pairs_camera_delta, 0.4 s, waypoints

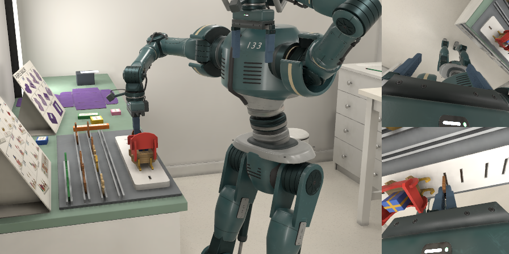R -193 20 1815, 2 96 27, -26 -26 93, 6. L 162 -190 1352, 1 96 28, -62 -21 75, 110. Base. Camera 620, -1 -96 -27

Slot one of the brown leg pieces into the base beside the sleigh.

R: position x=+0 y=+13 z=+5 rotation rx=+0.0 ry=+0.5 rz=+0.1 grip=-6 | L: position x=+0 y=+0 z=+0 | base forward=+0 left=+0 turn_left=+0.0
